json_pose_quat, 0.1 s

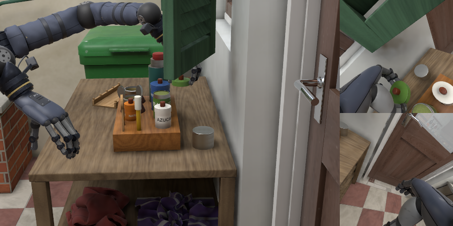R 500 -200 880, 0 0 -100, 100 -1 0, 87, tips 16 -4 125, 21 97 125, 4 98 125, -12 98 121, -28 98 106. L 670 296 909, 0 0 -100, -100 -4 0, 50, tips 15 -11 124, 24 -77 125, 6 -76 125, -10 -43 56, -22 -42 51. Base. Camera 1026 -1064 1321, -26 90 -35, 96 28 -1
{"right": {"position": [0.500, -0.200, 0.880], "rotation": [0.002, -0.709, -0.705, -0.001], "gripper": 0.087, "thumb": [0.016, -0.004, 0.125], "index": [0.021, 0.097, 0.125], "middle": [0.004, 0.098, 0.125], "ring": [-0.012, 0.098, 0.121], "little": [-0.028, 0.098, 0.106]}, "left": {"position": [0.670, 0.296, 0.909], "rotation": [0.002, 0.720, -0.694, 0.001], "gripper": 0.050, "thumb": [0.015, -0.011, 0.124], "index": [0.024, -0.077, 0.125], "middle": [0.006, -0.076, 0.125], "ring": [-0.010, -0.043, 0.056], "little": [-0.022, -0.042, 0.051]}, "base": [0.000, 0.000, 0.000]}

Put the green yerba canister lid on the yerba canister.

{"right": {"rotation": [0.002, -0.708, -0.706, -0.002], "thumb": [0.015, -0.005, 0.125], "middle": [0.004, 0.099, 0.125], "little": [-0.028, 0.098, 0.105]}, "left": {"position": [0.634, 0.283, 0.921], "rotation": [0.004, 0.720, -0.694, -0.001], "gripper": 0.035, "thumb": [0.017, -0.042, 0.118], "index": [0.022, -0.061, 0.123], "middle": [0.005, -0.060, 0.121], "little": [-0.022, -0.042, 0.050]}}
